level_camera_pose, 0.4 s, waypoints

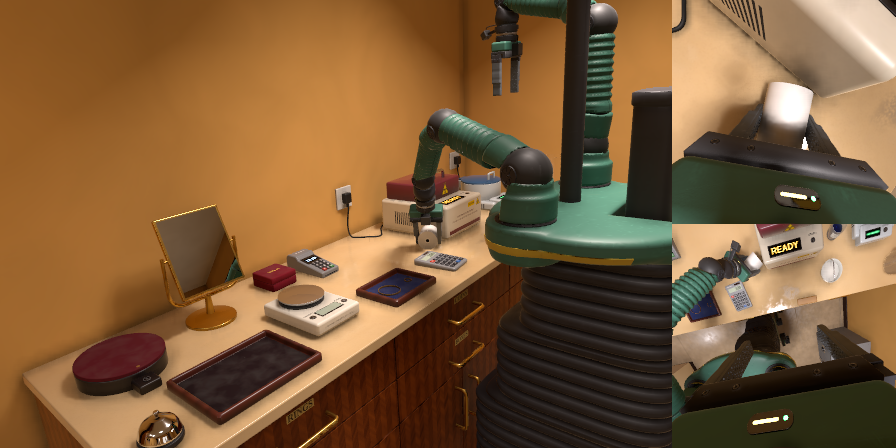R 528 88 1636, 0 100 0, 68 0 73, 110. L 282 587 1715, 10 93 36, 97 0 -26, 65. Base. Camera 1492, -2 28 96, 100 9 0
R632522659500600500568500573110 L571647679510593536597500474065 B500500500

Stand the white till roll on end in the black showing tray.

L570645678509593536597500475053
